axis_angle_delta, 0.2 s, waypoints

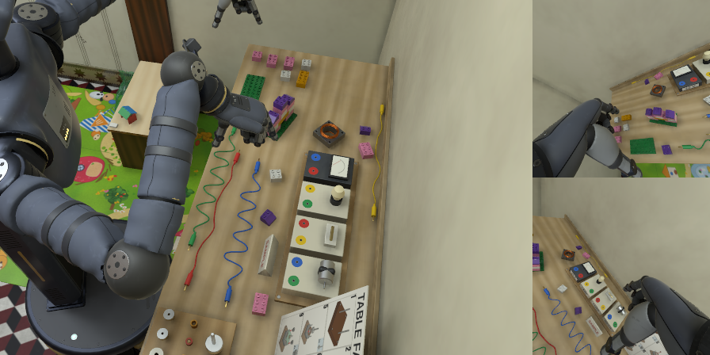R 512 -188 387, 0 0 -100, 100 0 0, 72, tips 15 -12 123, 16 105 124, 6 44 74, -10 40 66, -21 39 60. L 557 261 333, 0 0 -100, -100 0 0, 72, tips 15 12 123, 15 -106 124, 6 -44 74, -10 -40 66, -22 -39 60. Base. Camera 420 -792 1104, 13 57 -81, 98 -17 4

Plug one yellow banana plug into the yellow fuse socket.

right position: 0.0 -0.1 0.0; rotation: 0.55 -0.83 -0.10 0.3; gripper: 7.1; thumb: 0.0 0.0 0.0; index: 0.0 0.0 0.0; middle: 0.0 0.0 0.0; ring: 0.0 0.0 0.0; little: 0.0 0.0 0.0
left position: 0.0 -0.1 0.0; rotation: 0.20 -0.93 -0.31 0.2; gripper: 7.1; thumb: 0.0 0.0 0.0; index: 0.0 0.0 0.0; middle: 0.0 0.0 0.0; ring: 0.0 0.0 0.0; little: 0.0 0.1 0.0
base: 3.8 0.0 0.1
